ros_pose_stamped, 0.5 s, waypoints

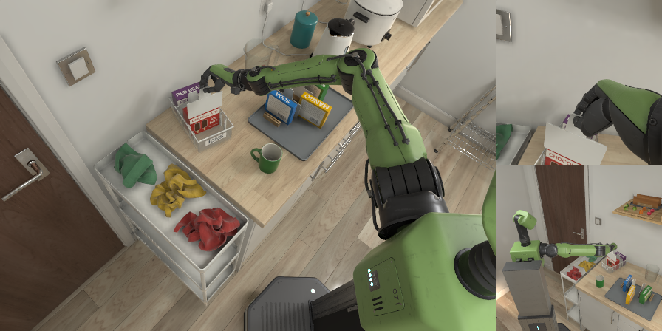R 476 -673 244, 52 0 -86, 54 -78 32, 0, tips 17 46 120, 21 59 125, 4 57 123, -10 40 66. Base. Camera 411 100 1049, -8 -51 -85, -100 0 10
pose: {position: {x: 0.4765, y: -0.6735, z: 0.2437}, orientation: {x: 0.908, y: 0.323, z: 0.254, w: 0.088}}
gripper: {position: 0.0000}
thumb: {thumb_x: 0.0171, thumb_y: 0.0461, thumb_z: 0.1205}
index: {index_x: 0.0212, index_y: 0.0594, index_z: 0.1248}
middle: {middle_x: 0.0037, middle_y: 0.0574, middle_z: 0.1227}
ring: {ring_x: -0.0099, ring_y: 0.0403, ring_z: 0.0664}
base: {forward: 0.0000, left: 0.0000, turn_left: 0.000}

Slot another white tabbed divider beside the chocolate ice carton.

pose: {position: {x: 0.4776, y: -0.6746, z: 0.1946}, orientation: {x: 0.908, y: 0.323, z: 0.254, w: 0.088}}
thumb: {thumb_x: 0.0186, thumb_y: 0.0589, thumb_z: 0.1142}
index: {index_x: 0.0208, index_y: 0.0520, index_z: 0.1223}
middle: {middle_x: 0.0044, middle_y: 0.0530, middle_z: 0.1208}
ring: {ring_x: -0.0099, ring_y: 0.0403, ring_z: 0.0659}
